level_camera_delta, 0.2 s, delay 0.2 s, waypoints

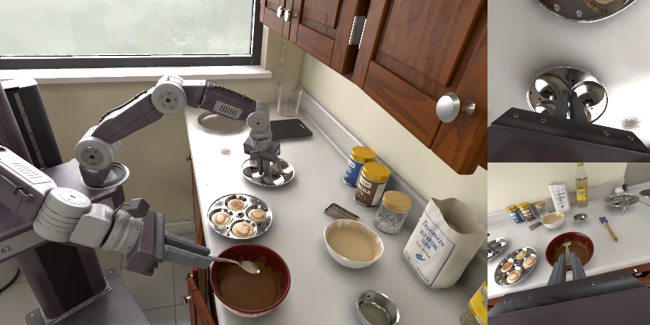R -57 495 405, 81 56 17, 20 0 -98, 13. L 102 621 891, 16 95 28, -87 0 48, 8. Camera 652, 3 55 84, 100 -5 0

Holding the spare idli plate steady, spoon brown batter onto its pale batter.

R501501501500500500487 L499506499499500500492
